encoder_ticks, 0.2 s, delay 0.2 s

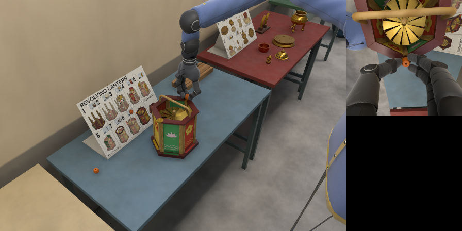R joints 95 50 -108 102 -76 -1 164, 750 -345 244, 0 -1 -100, 93 -37 1, 13, tips 0 -17 175, 15 18 177, -15 21 178. Torso joints 829. Base. Camera 358 707 1078, 31 -69 -65, -91 -40 0
3124,2613,822,3209,1188,2039,3909,13,0,-17,175,15,18,177,-15,21,178,829,0,0,2048

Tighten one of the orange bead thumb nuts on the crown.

3123,2613,823,3209,1189,2039,3908,17,0,-19,175,15,20,177,-15,23,178,829,0,0,2048
